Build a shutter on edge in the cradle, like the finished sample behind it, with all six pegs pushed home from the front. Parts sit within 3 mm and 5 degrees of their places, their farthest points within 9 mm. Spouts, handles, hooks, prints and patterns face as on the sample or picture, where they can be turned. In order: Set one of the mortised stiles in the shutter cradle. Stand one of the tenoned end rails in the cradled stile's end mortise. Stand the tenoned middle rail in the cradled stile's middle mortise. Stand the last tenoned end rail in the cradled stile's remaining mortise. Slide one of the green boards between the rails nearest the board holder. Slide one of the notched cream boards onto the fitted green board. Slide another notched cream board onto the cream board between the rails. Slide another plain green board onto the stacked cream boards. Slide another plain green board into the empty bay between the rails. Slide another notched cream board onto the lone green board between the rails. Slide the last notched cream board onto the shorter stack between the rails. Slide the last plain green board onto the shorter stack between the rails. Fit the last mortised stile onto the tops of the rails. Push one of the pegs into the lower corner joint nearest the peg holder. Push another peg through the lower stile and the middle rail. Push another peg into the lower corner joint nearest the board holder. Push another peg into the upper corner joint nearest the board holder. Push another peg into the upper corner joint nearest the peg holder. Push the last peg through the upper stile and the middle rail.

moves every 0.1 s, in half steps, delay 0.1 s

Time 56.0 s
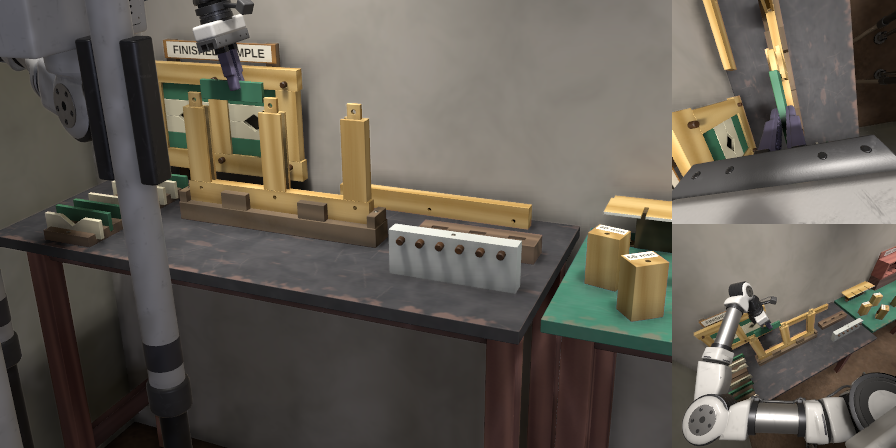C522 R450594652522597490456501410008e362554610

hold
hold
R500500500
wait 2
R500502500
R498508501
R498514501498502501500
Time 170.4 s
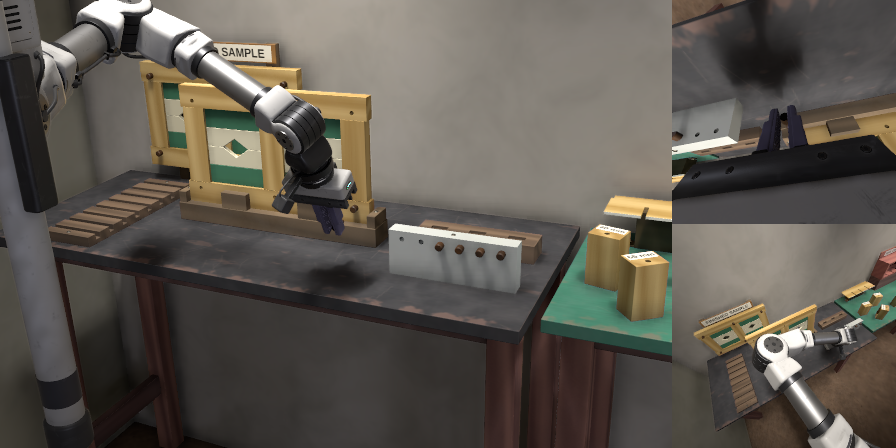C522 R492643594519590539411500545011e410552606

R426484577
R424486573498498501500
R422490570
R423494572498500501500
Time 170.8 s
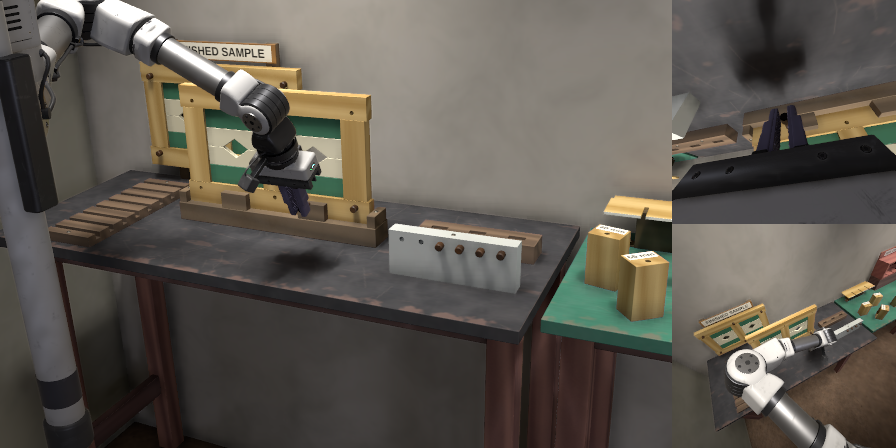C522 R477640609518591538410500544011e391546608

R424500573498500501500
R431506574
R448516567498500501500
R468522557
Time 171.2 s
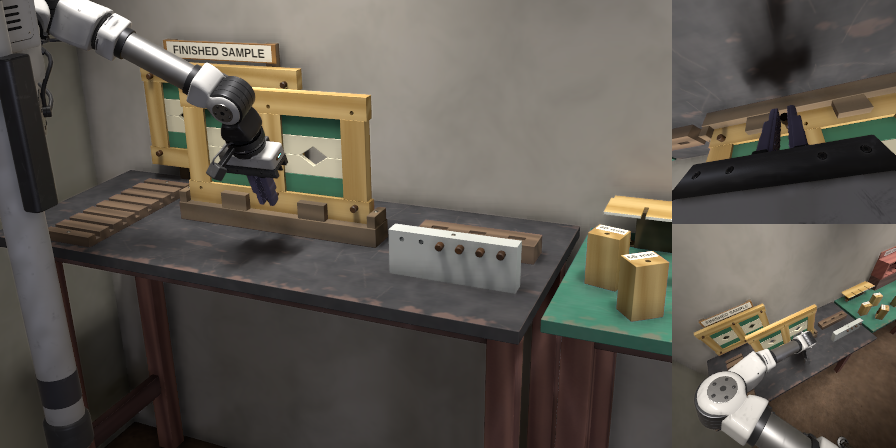C522 R462641625518591537410500545011e374543606

R489528538
R502526525
R505516511
hold
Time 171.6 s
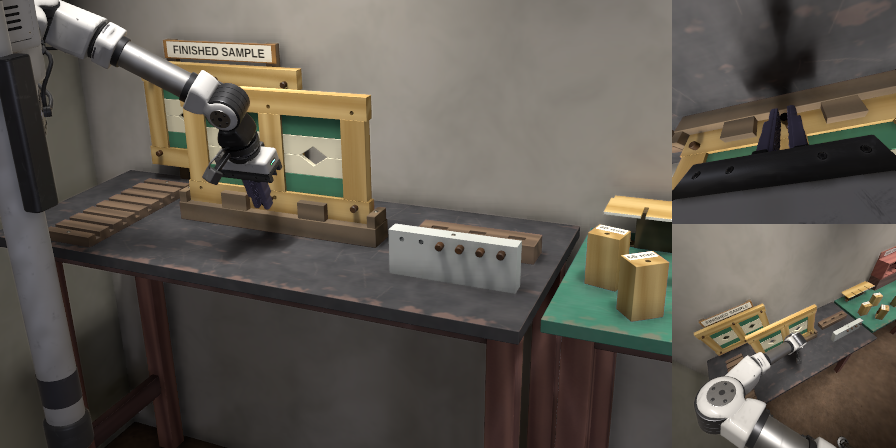C522 R460646632517592536411499545011e371547607

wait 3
R501500502
hold
R503502505
R505502508
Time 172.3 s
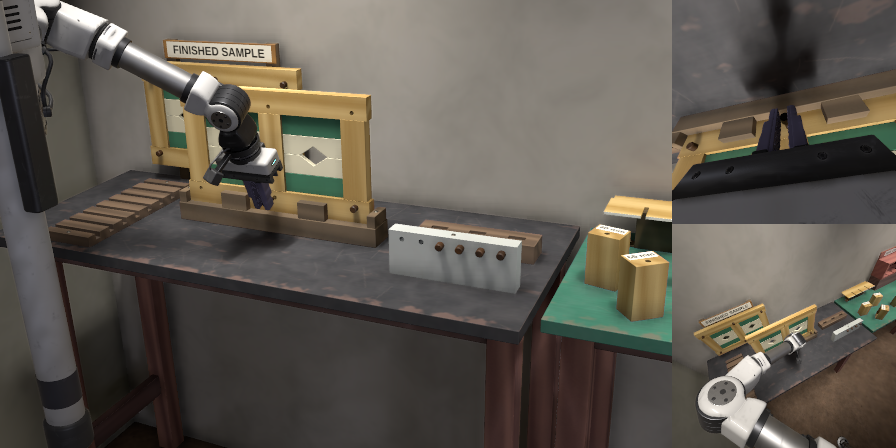C522 R460646632517592536411499545011e371547607

R505500511
R504500509
R506500513
R508500519502498499500
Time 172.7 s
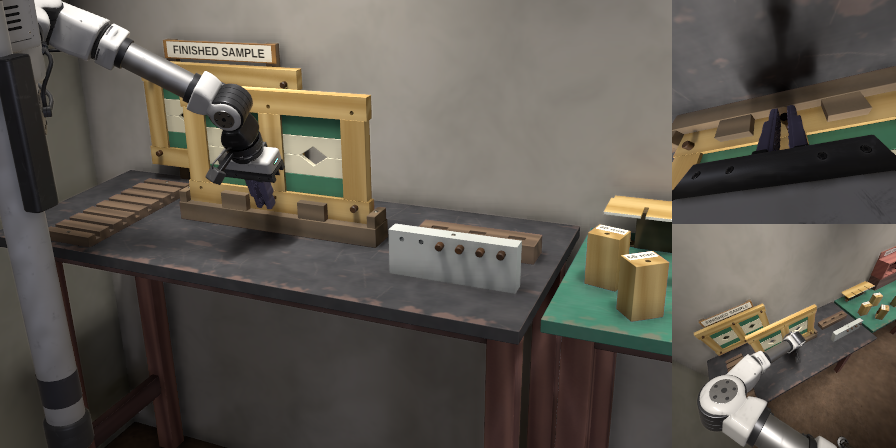C522 R461646634517592536411499545011e372548607

R509498525506498498500
R511498528
R512498530
hold
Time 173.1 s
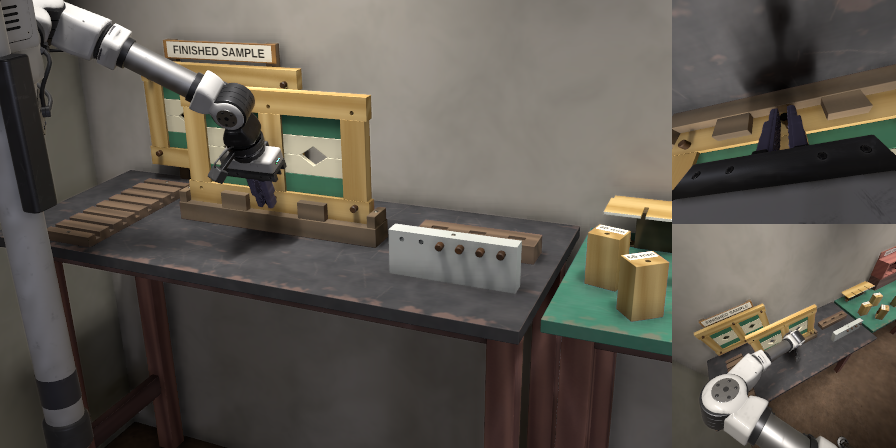C522 R461646636516592536410499544011e374548607

hold
hold
hold
R509498525
R512498530
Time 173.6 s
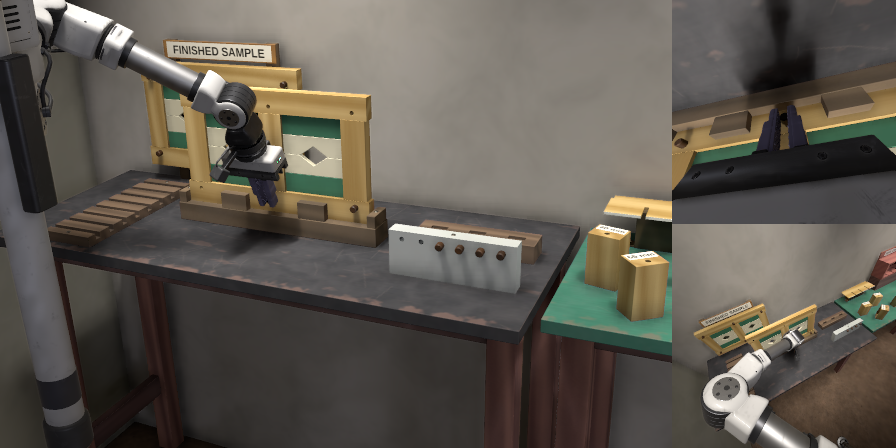C522 R462646636516592536410499544011e374548607

R516498535
R515498533
R511498528
R511498524507500496500
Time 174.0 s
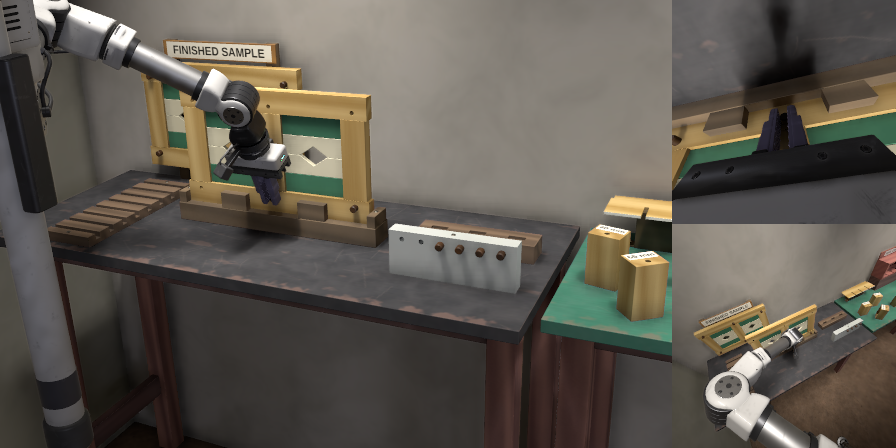C522 R463646639516592536410499544011e375549608

hold
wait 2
R506500513503500498500
R502500503502500499515
R503500501500500500500
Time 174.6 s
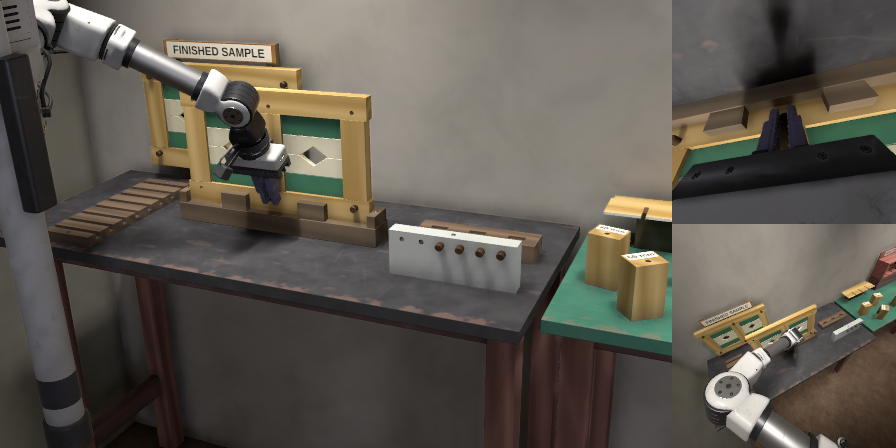C522 R463646639516592536410499544011e375549608

hold
hold
hold
hold
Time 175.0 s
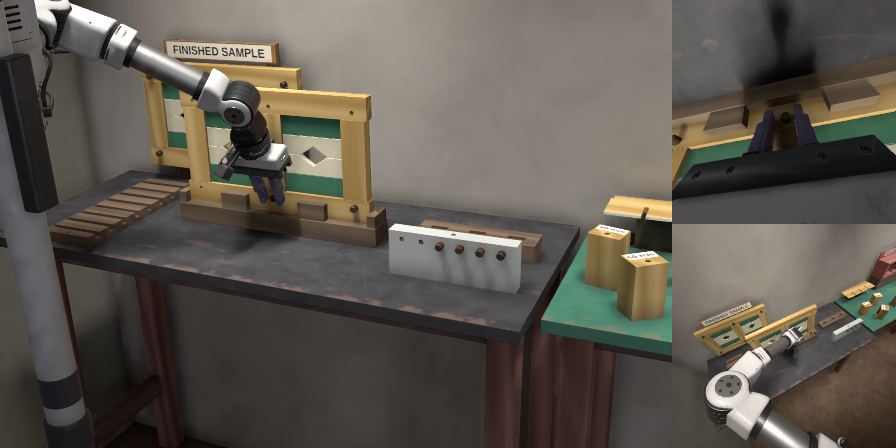C522 R464646639516592536410499544026e375549608

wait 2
R491492482
R488484463
R500480441502502499500
R519482426
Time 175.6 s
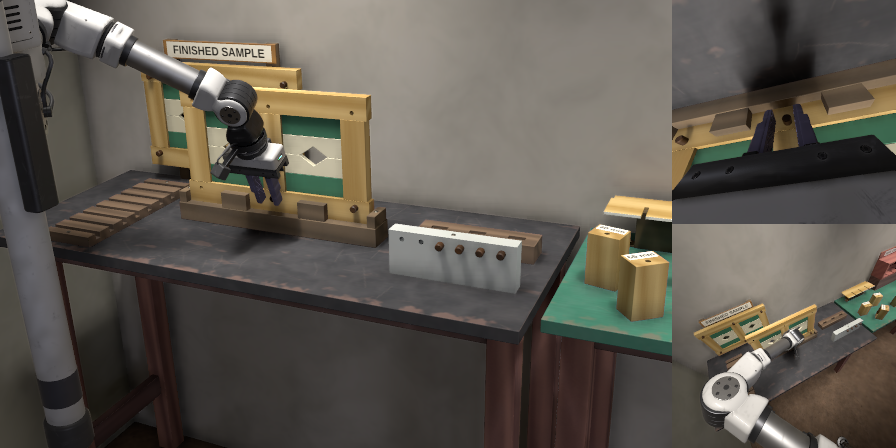C522 R462645636517592536410499544026e374547607

R544486417
R563488416
R573492417502500499500
R576494422
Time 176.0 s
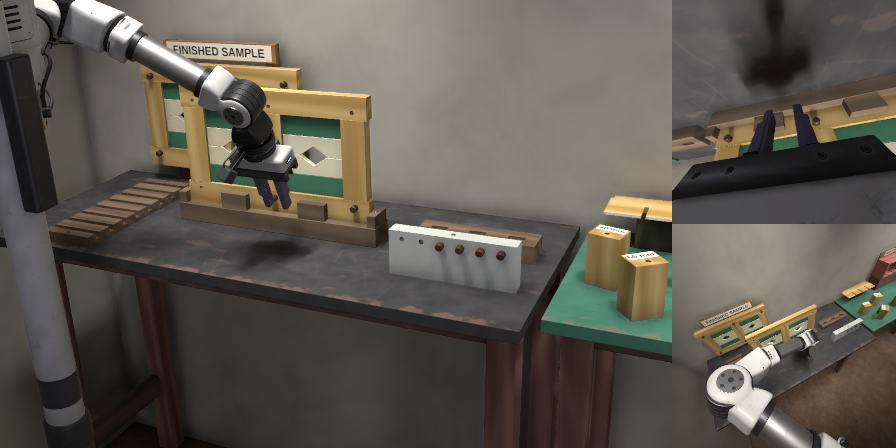C522 R470641619517591537411499545026e381545607

R580496424502500499500
R581496426502500499500
R582496428
R583494429502500499500e591518489
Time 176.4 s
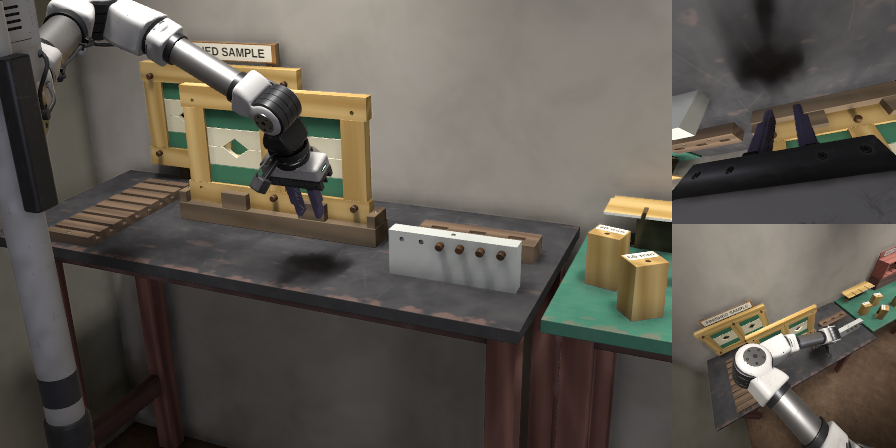C522 R486640603518591538410499545026e399547607

R583494429e592520483
R583492429502500499500
R583490429502500499500
R580490429502500499500
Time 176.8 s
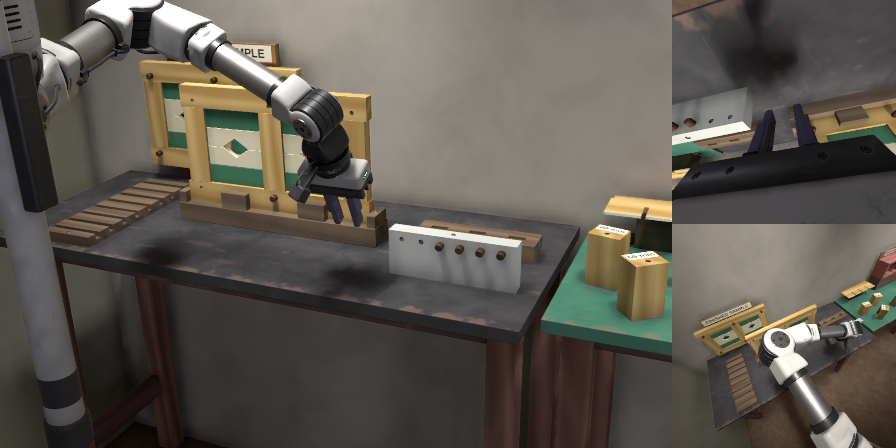C522 R503639588519590539410499544026e418550603

R580488429
R580486429502500499500
R582492435
R578504444502502499500
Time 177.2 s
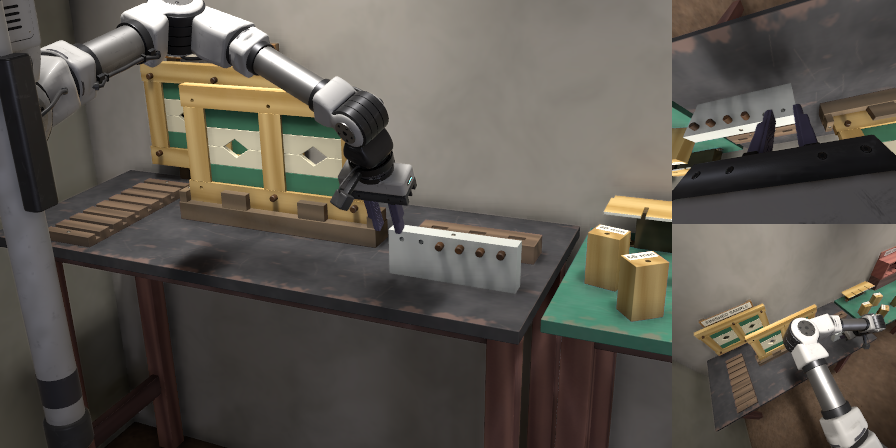C522 R519636573519590540410499544026e436552595

R563516469502502499500
R546522489
R529524508
R517522515
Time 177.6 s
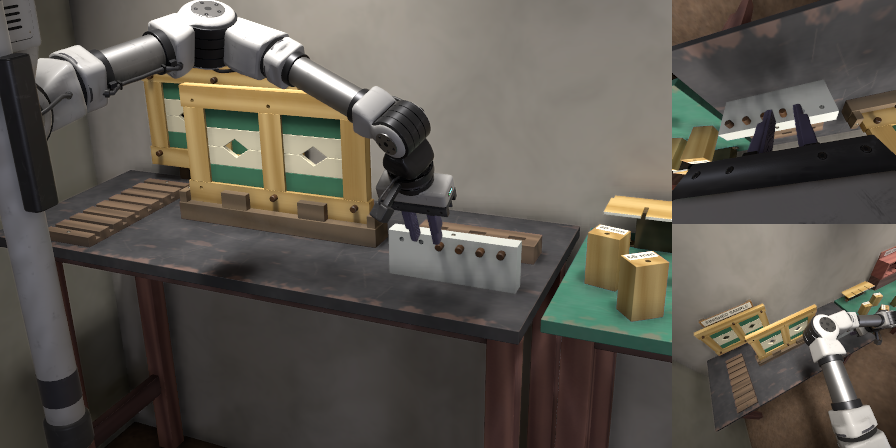C522 R533639566519589541410499545026e448557586

R507516515
hold
hold
hold
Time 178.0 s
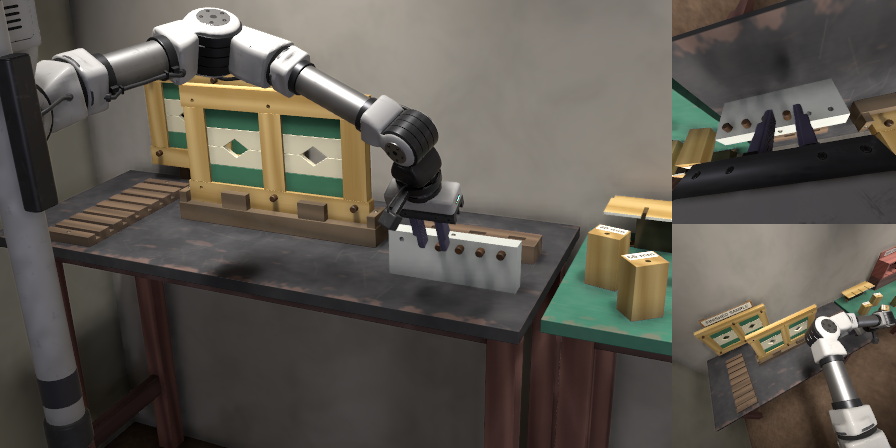C522 R535642568520589541411499545026e449559586

hold
R504508509502500499500
R508516519501500497500
R510522522
R509520521
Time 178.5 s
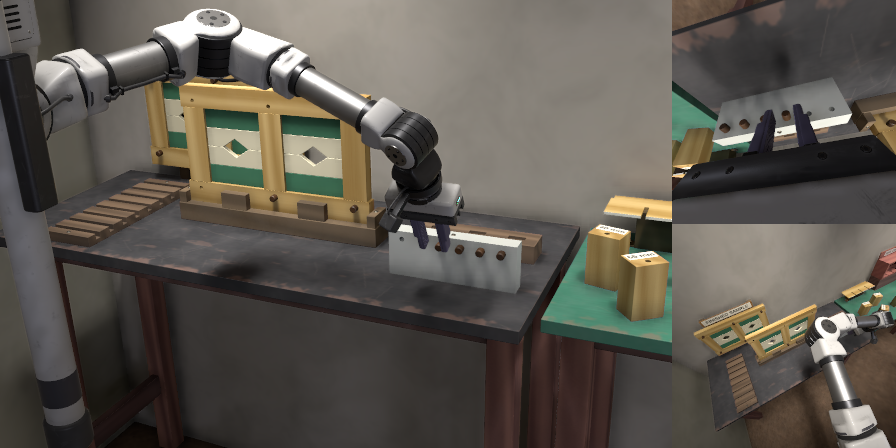C522 R536644570520589541411500545026e449560586

R506514513
hold
hold
R500498500500500500474
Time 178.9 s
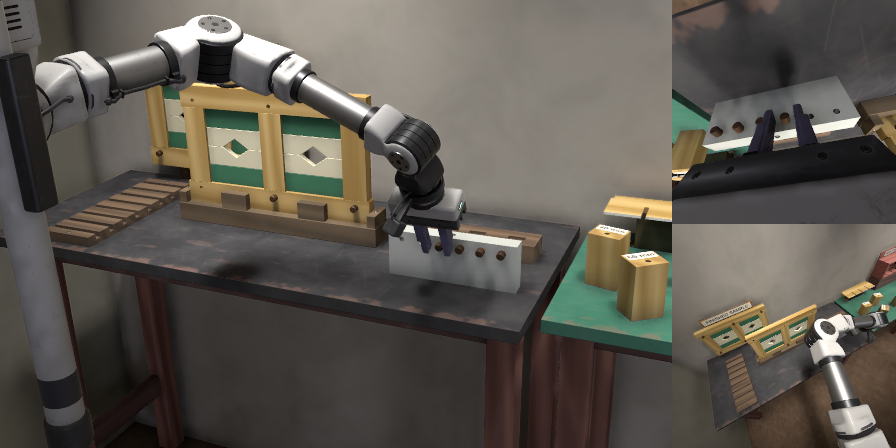C522 R537647572521589541411500545026e449562586

hold
hold
hold
hold
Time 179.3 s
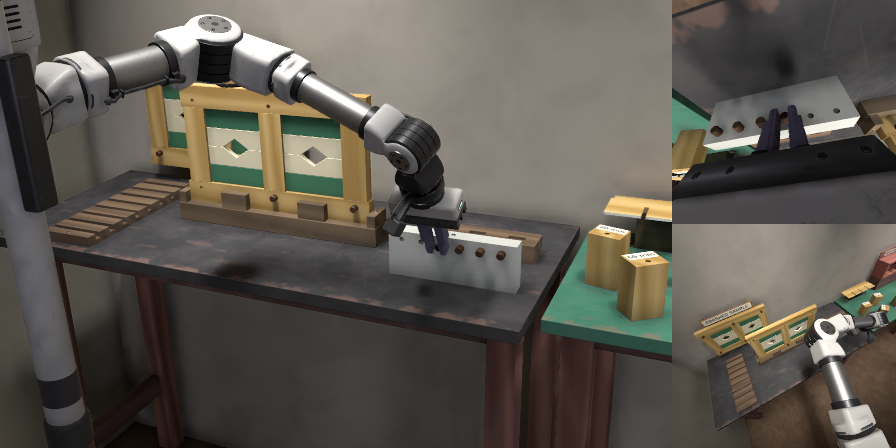C522 R537646572521589541411500545012e449562586

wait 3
R496500493
R492502484
R486502471
R478502459
R475502461
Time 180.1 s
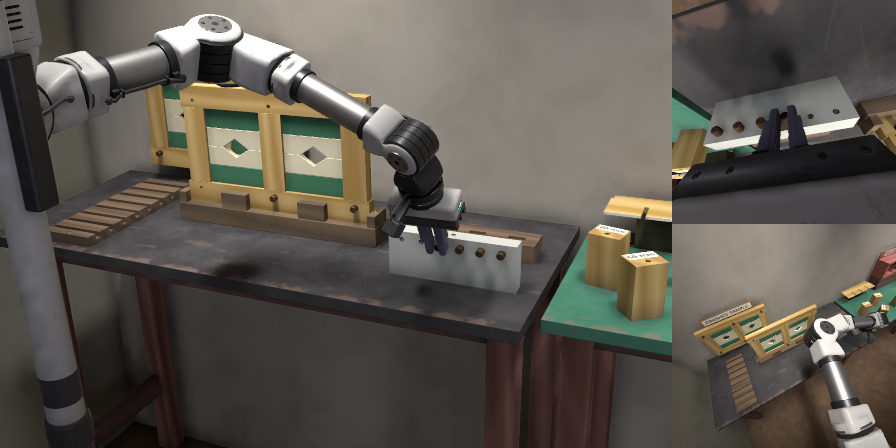C522 R536647571521589541411500545011e449562586

R474500474
R455498496
R431496519
R415494541
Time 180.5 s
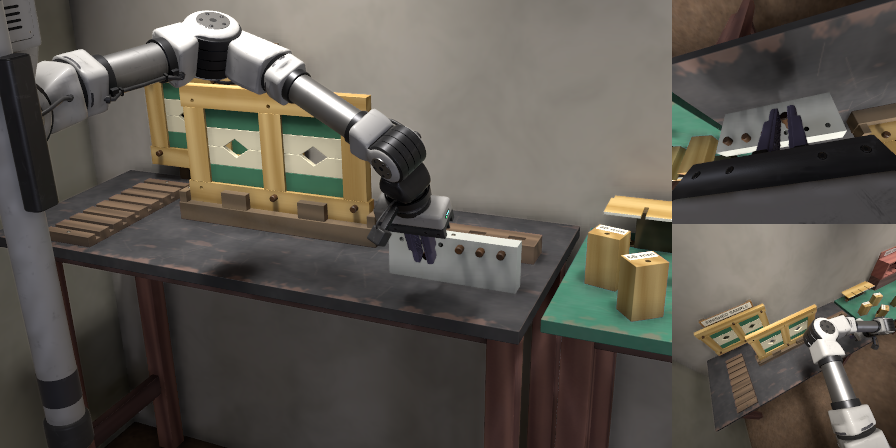C522 R529647565521589541411500545011e448560587

R408494553498500501500e418480553
R408494560e410480552
R409494562498498501500e408478546
R408494564499498503500e406478539
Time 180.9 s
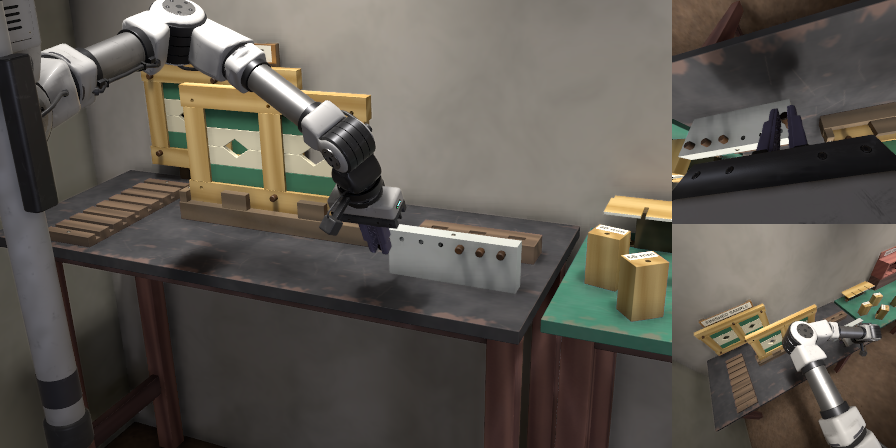C522 R511645575521589540411501545011e431555598

R409494566e402474533
R412496567498500501500
R412494567498500501500
R409494566
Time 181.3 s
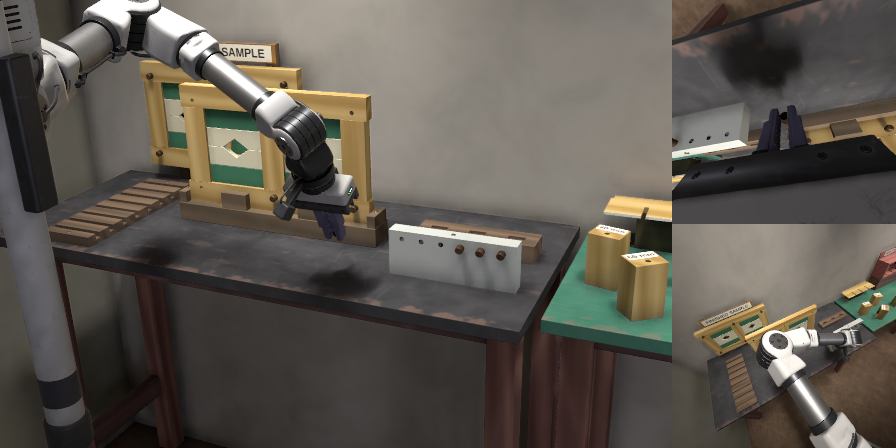C522 R493644589520589540410500545011e411550606

R409494566498500501500
R411492565
R412490567498500501500e388490497
R411488565e383506493
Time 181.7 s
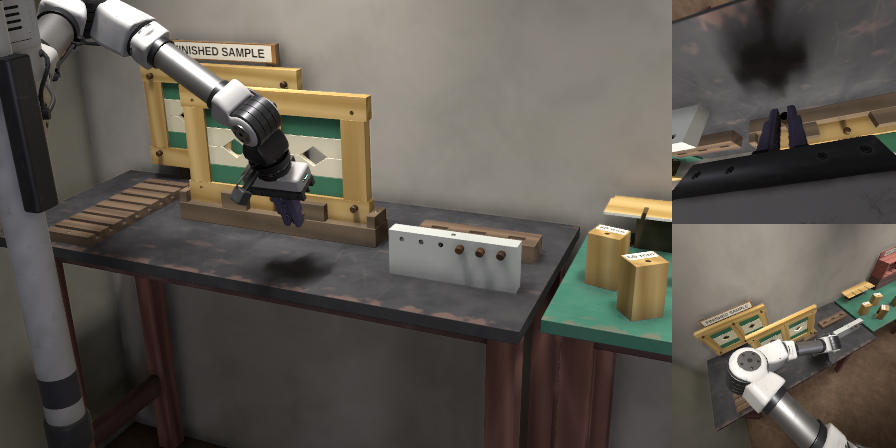C522 R474643603520590539411500545011e389545607

R410488563498500501500e386498483
R410490563e397488474
R410490563498500501500e392506470
R410490563e399510466
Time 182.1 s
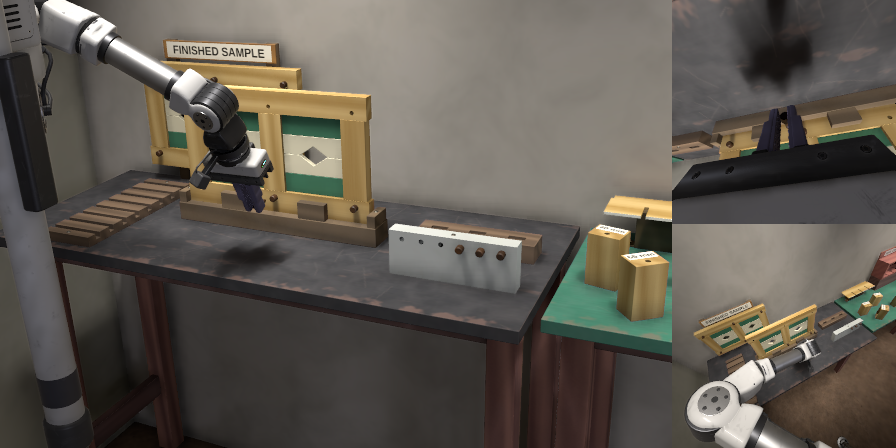C522 R455640616519591538411500545011e366544605

R409492566e413500461
R413494568499500503500
R414498570
R418504572
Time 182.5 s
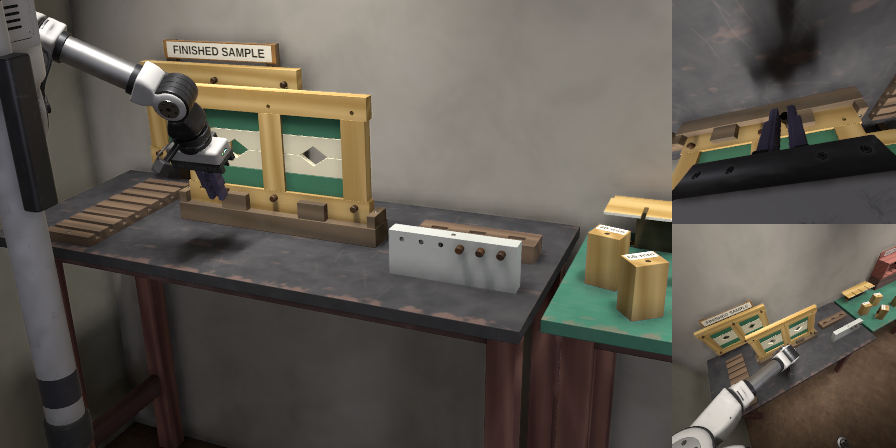C522 R437639630518591537411500545011e347544597

R422510575500498500500
R442518569
R464526559498500501500
R487530542
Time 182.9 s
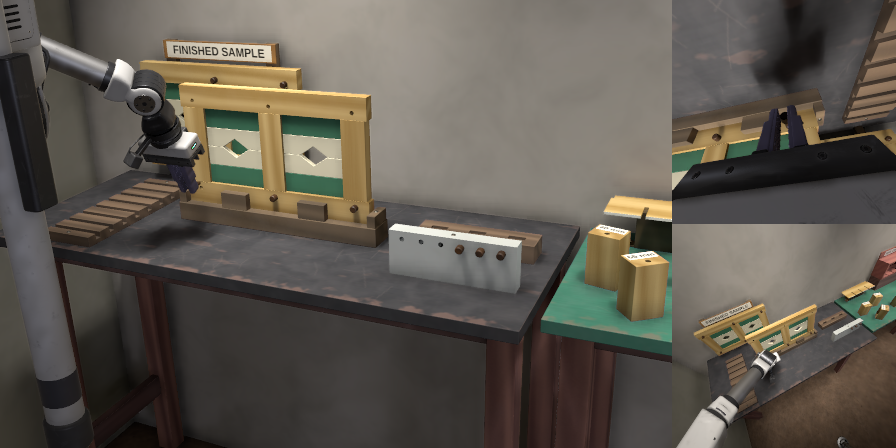C522 R422641645518591536410500544011e339544592

R501528528500500500500
R506516513
hold
hold
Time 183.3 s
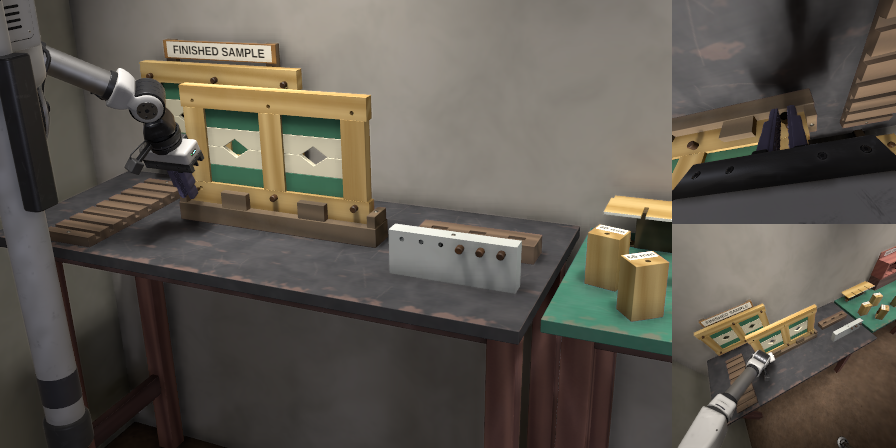C522 R421646652517592536411500545011e340548595

hold
hold
R502502506
R504502509
R505502511498500501500
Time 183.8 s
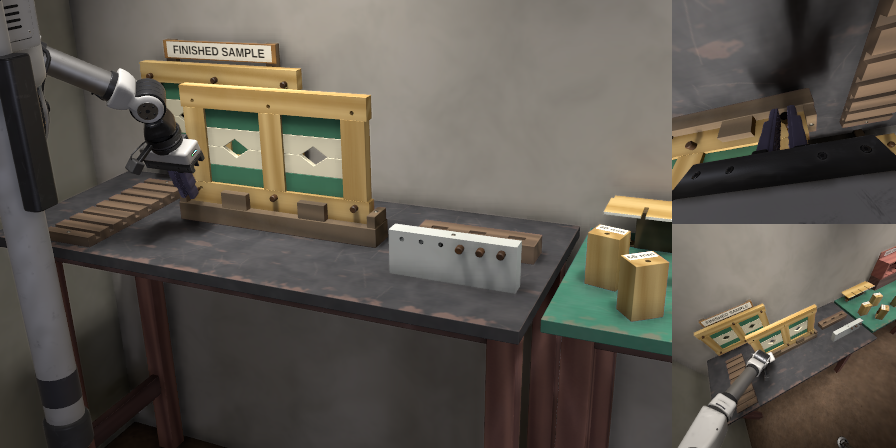C522 R421646652517592536410499545011e340548595

R505500508
R506498513502500499500
R508498516
R510498522503500498500
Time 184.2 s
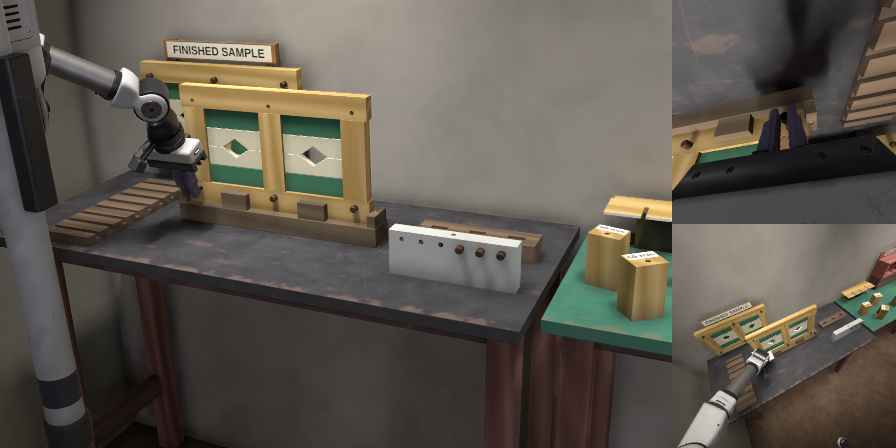C522 R422646654517592535410499545011e342549596

R512498526505500497500
R511498524
hold
hold
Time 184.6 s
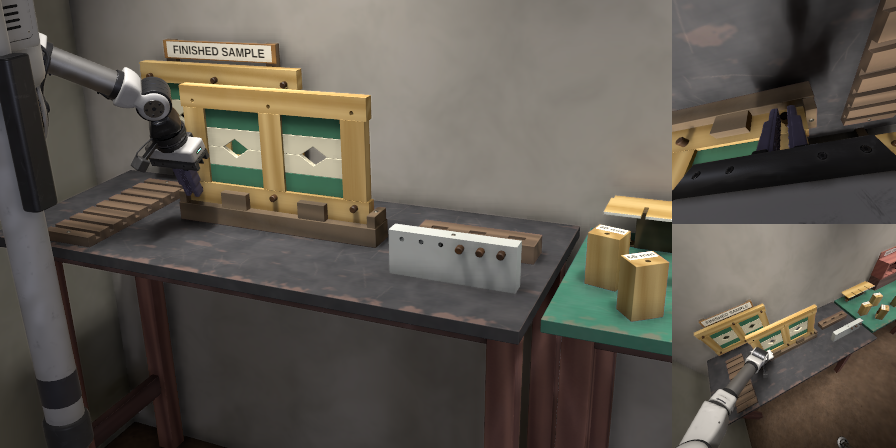C522 R422646656517592535410500544011e343549597

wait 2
R509498521
R513498527
R515498531
R514498529
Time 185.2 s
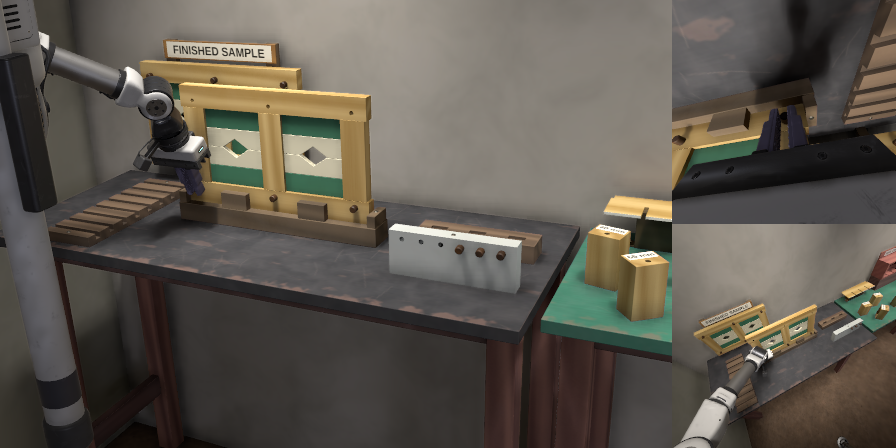C522 R423646657517592535410500544011e344550597

R511498524
hold
hold
hold
hold
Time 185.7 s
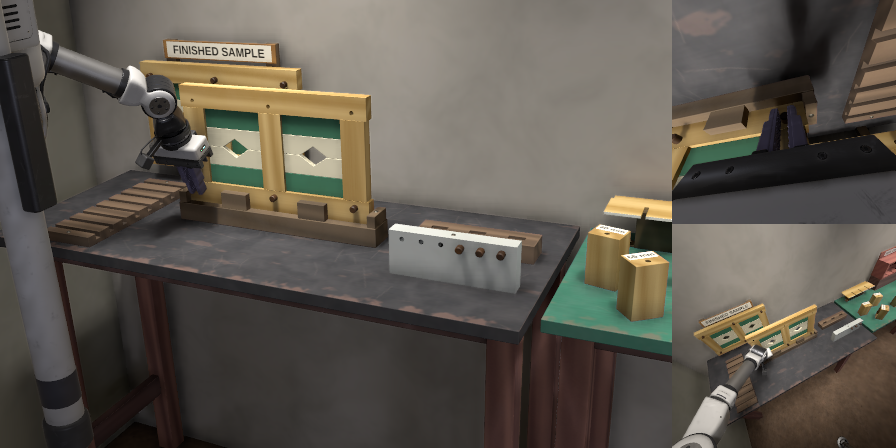C522 R424646658517592535410500545011e345550598

R505500511504500499500
R501500502502500499515
R500500500
hold
hold
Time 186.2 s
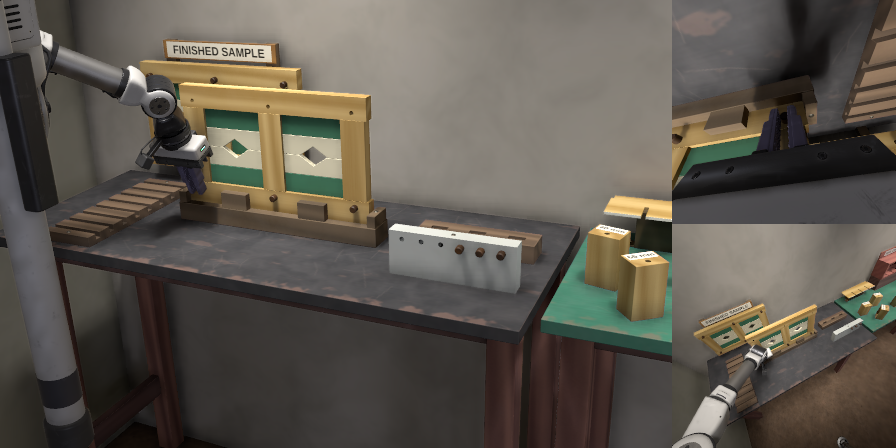C522 R424646658517592535411500545011e345550598

hold
hold
hold
hold
R492492484
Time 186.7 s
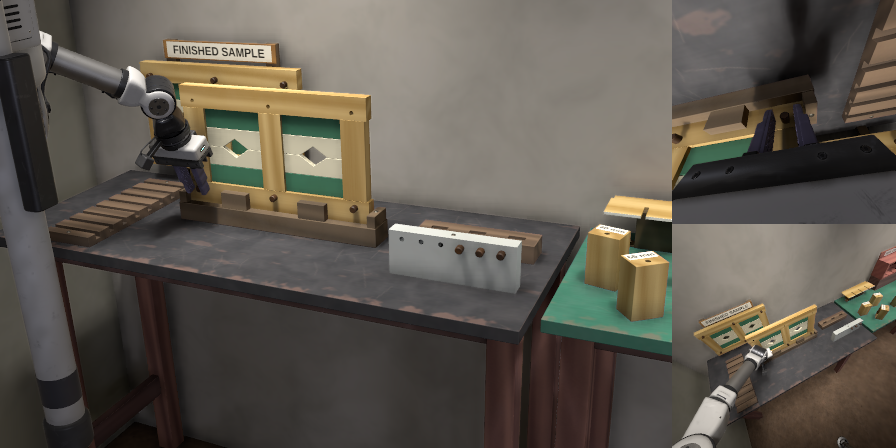C522 R424646658517592535410500545026e344550598

R490486466
R504484447
R528486437
R555492426
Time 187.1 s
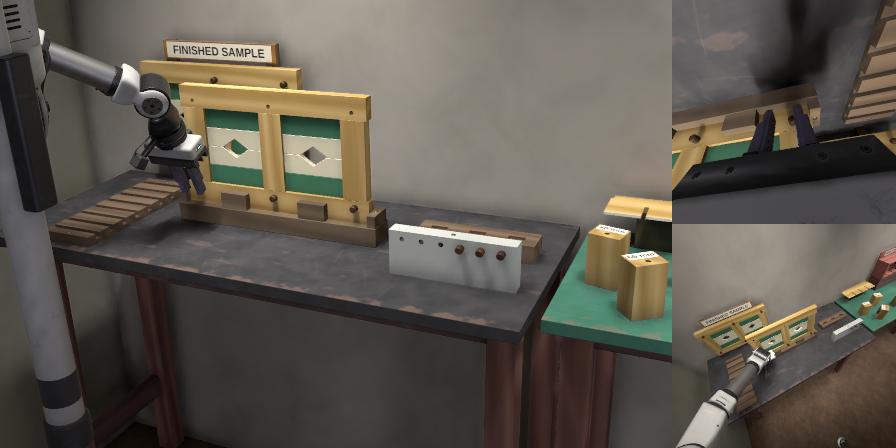C522 R424644650518592535410500545026e342547595

R571494423
R581496423502500499500
R585496426
R588496426e564512532
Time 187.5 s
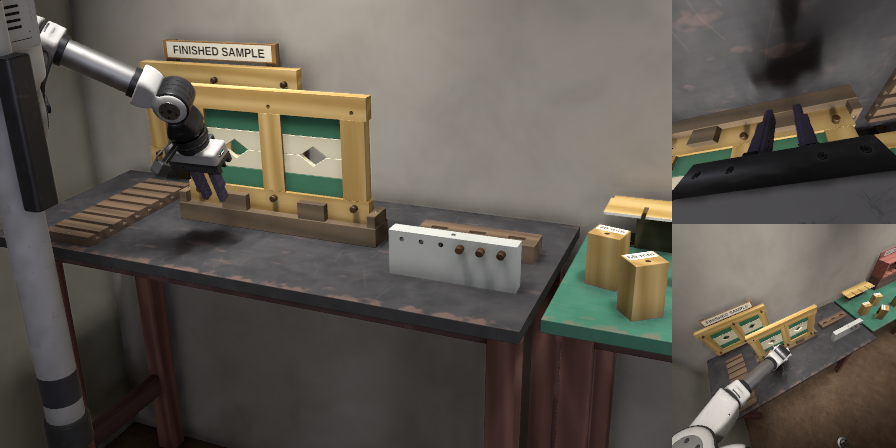C522 R438642635518591536410500544026e348545598

R587494429e571518532
R587494429502500499500
R587496429
R589496428
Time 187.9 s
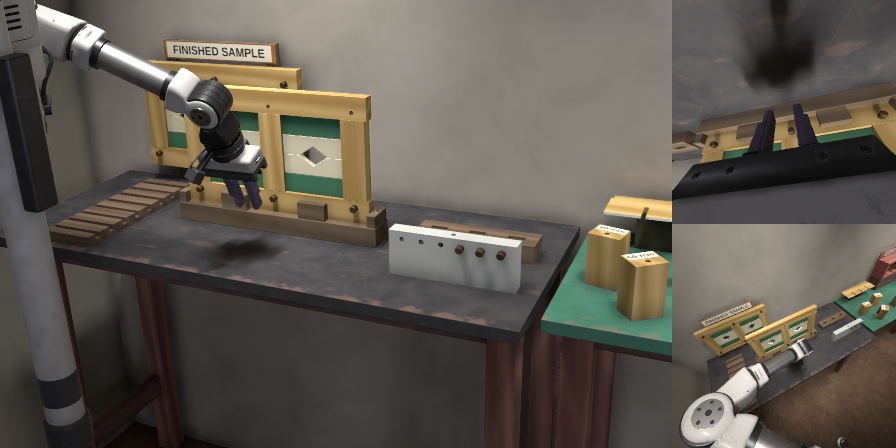C522 R456641620518591537410500544026e362548605

R588494431
R590494432502500499500
R590494432
R591494431
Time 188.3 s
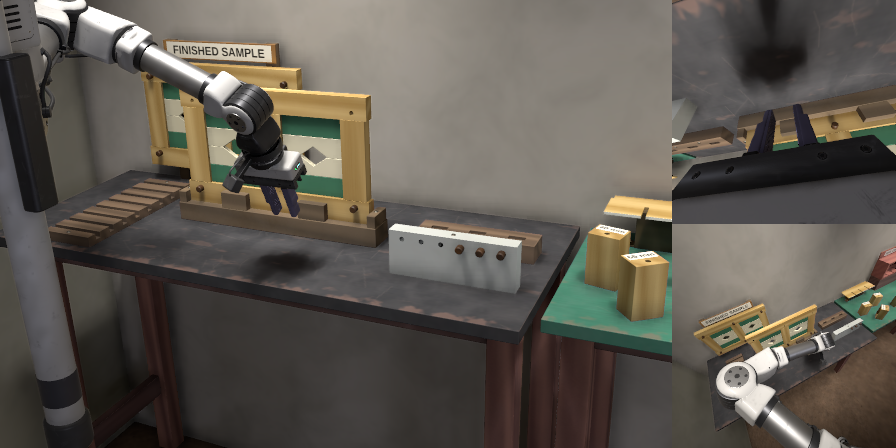C522 R475640605519590538410500544026e382551609

R590494432502502499500
R591494434
R591494434
R592494433e608522475
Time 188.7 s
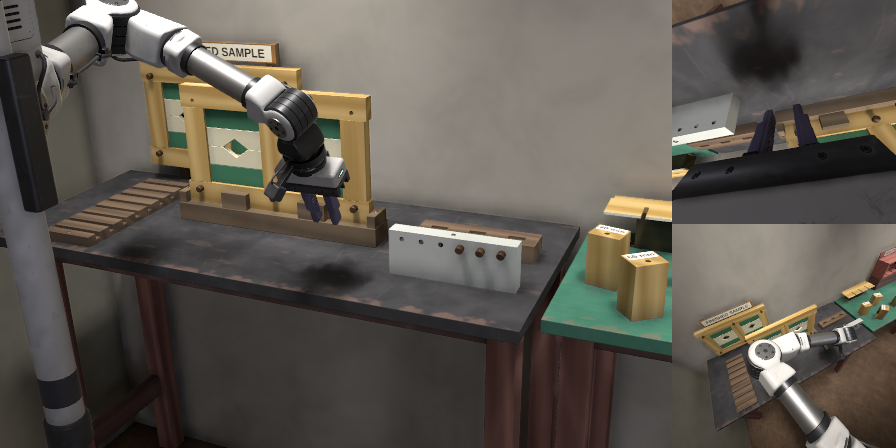C522 R494639591520590539411500545026e405553608

R593494434502500499500e602520470
R593496437e601516461
R593496437502500499500e598516456
R596494438502500499500e594516451
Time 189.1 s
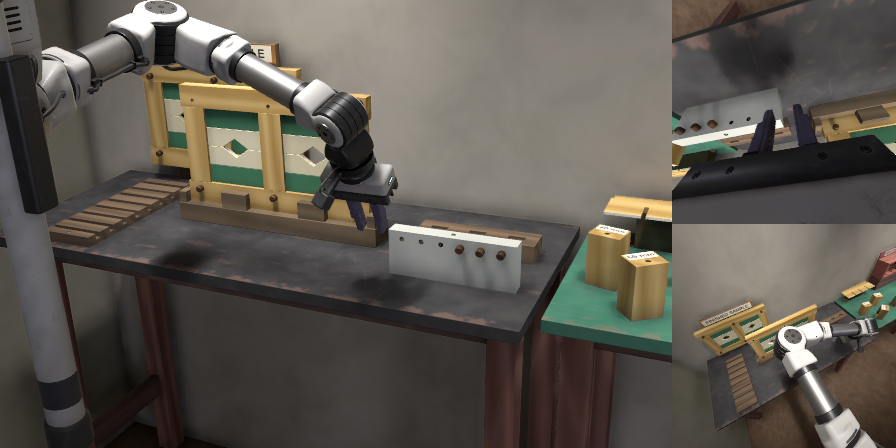C522 R513638577519590540410500545026e426557601

R595496441
R594500443
R588502452502502499500
R572508468
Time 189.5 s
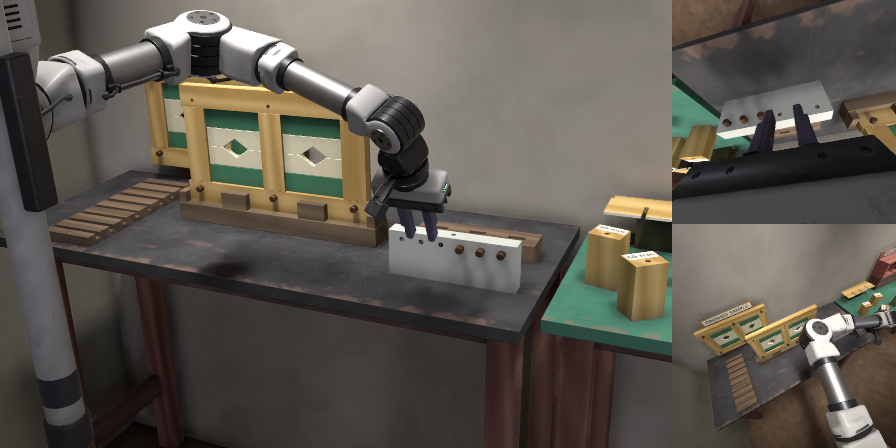C522 R532637565519589540410499544026e445560589

R552514488
R533520507501500497500
R518522517
R507516515
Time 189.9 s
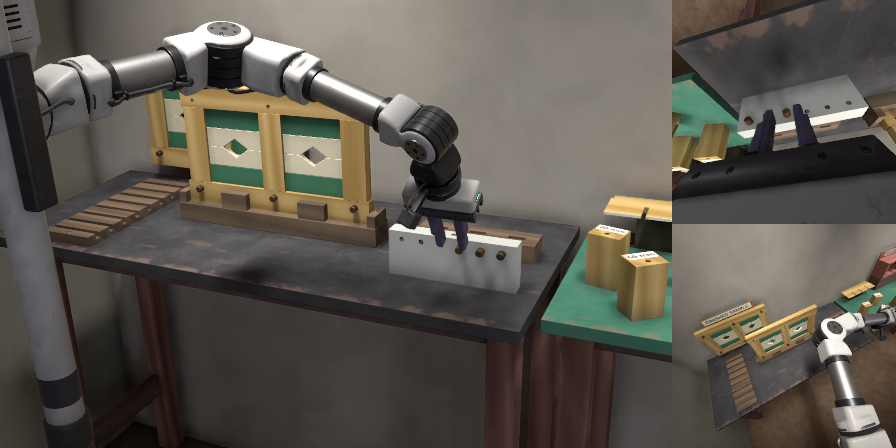C522 R542640563520589541411500545026e454564581

hold
hold
hold
hold
R504510509
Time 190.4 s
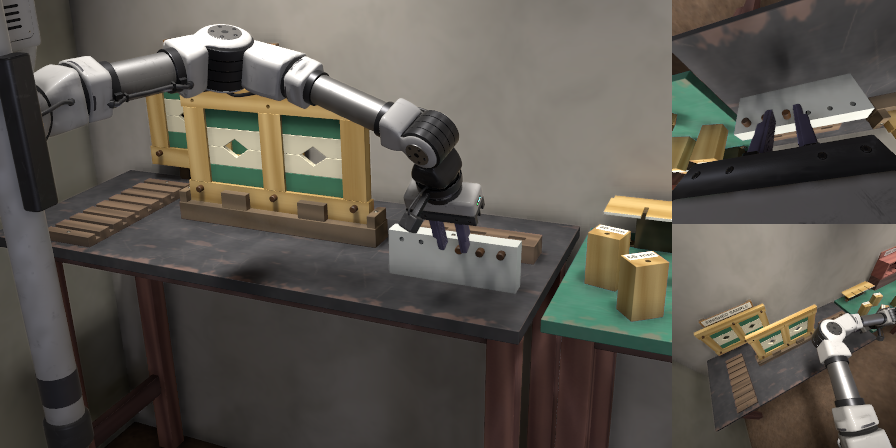C522 R543642564521589541411500545026e454565581

R508520519
R511526524501500502500
R510522520
R507514510
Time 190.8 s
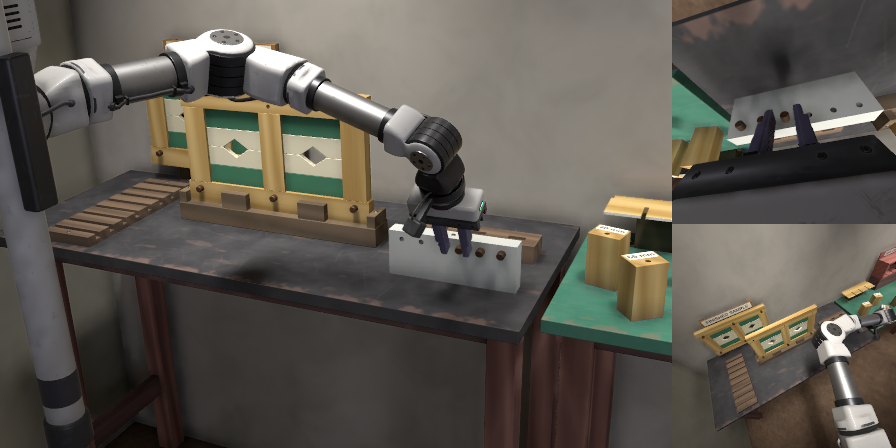C522 R544646568520589541411499545026e454567581

hold
hold
R500500500500500500474
hold
hold
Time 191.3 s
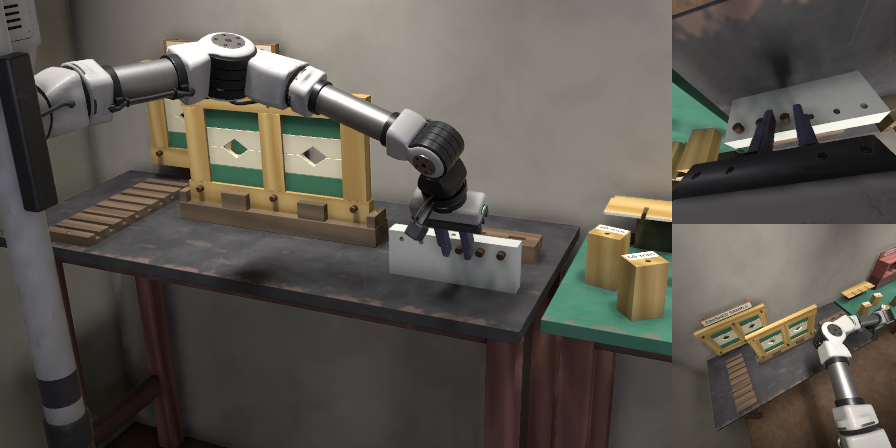C522 R545647568520589541411499545026e455568581

hold
hold
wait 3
R496500493
R493500485
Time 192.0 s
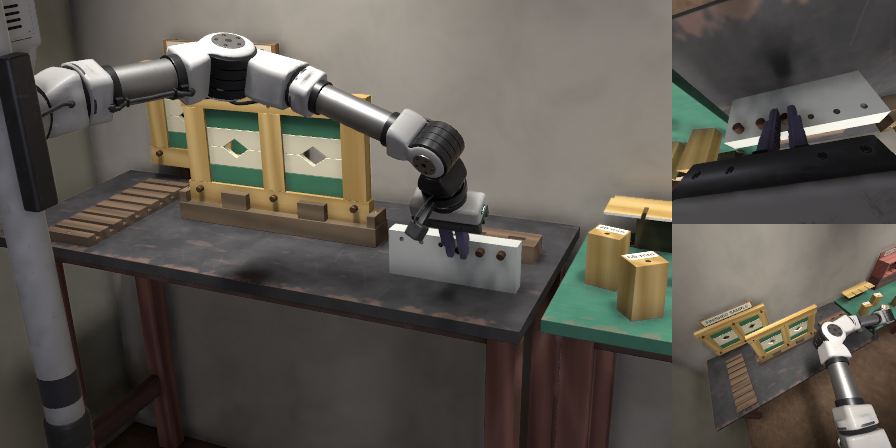C522 R545647568520589541411499545011e455568581

R488500477
R485502469
R481502467
R476498475
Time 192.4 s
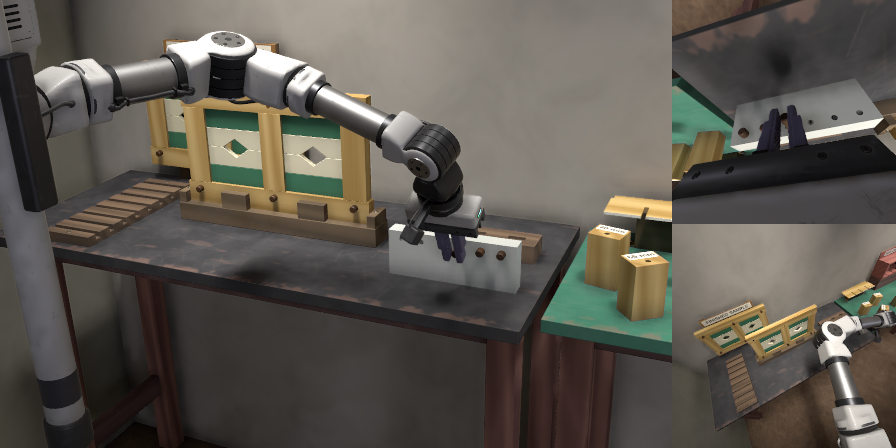C522 R542647564520589541411499545011e455568581

R460492493
R440486515
R424478537498500501500e436478556
R417472552e422476563
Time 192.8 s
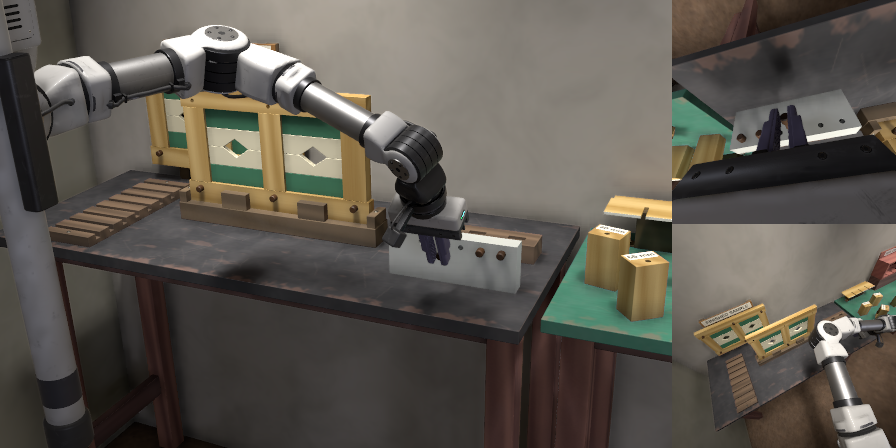C522 R534646562520589541411499545011e451565585

R414470558
R416464562498498501500
R416466562
R417464563498500501500
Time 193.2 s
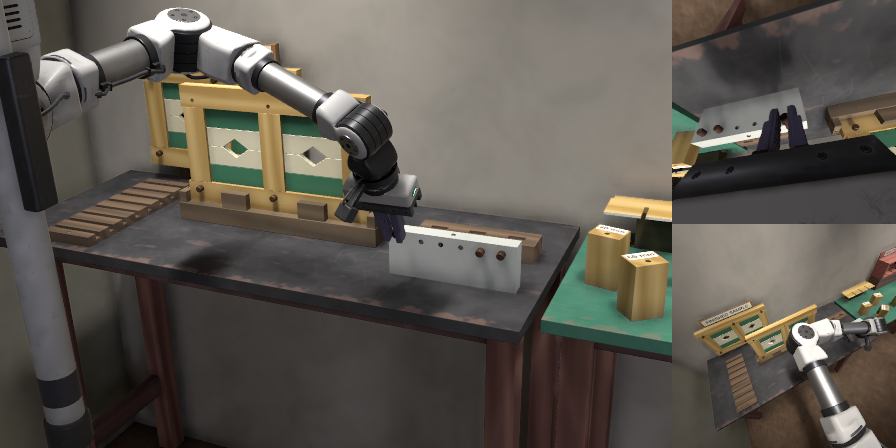C522 R517639574520589541411500545011e434559597

R419464562
R419462562498500501500
R419462562
R420462564
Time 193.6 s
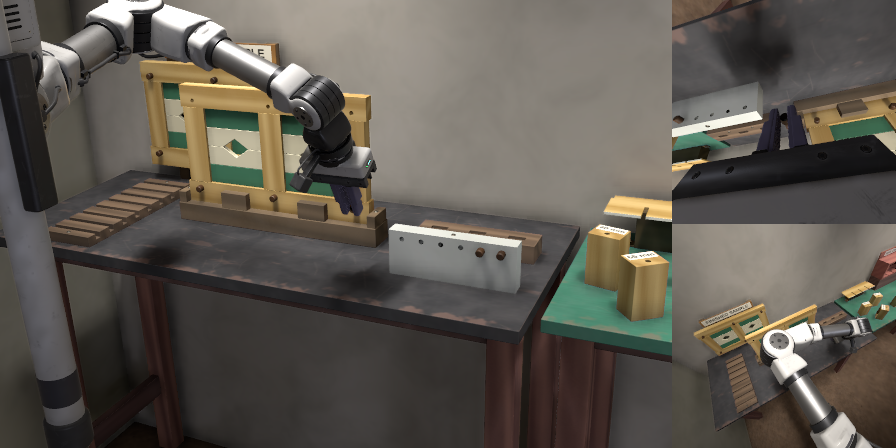C522 R500632587520590540411500545011e413551605

R422460563499500503500
R421460561e394474502
R421460561498500501500
R419460562
